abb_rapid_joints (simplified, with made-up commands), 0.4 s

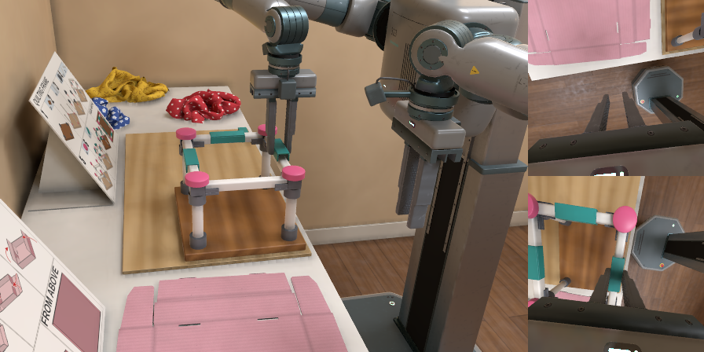R joints 103 6 -95 113 -80 82 17, 431 82 182, 0 0 -100, -100 1 0, 26. L joints 81 95 -62 141 105 -101 47, 313 449 221, 0 0 -100, -2 -100 0, 31. Torso joints 695. Base. Camera 714 1100 640, -21 -87 -45, -97 22 4
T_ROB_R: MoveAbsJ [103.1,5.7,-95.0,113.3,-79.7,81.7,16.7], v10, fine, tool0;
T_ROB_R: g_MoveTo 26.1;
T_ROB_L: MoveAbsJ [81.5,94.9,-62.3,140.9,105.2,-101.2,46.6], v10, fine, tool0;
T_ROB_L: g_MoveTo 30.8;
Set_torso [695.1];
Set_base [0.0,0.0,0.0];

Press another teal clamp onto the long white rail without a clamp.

T_ROB_R: MoveAbsJ [102.1,5.6,-95.9,113.5,-81.1,81.0,17.1], v30, fine, tool0;
T_ROB_R: g_MoveTo 0.1;
Set_base [0.1,0.0,0.0];
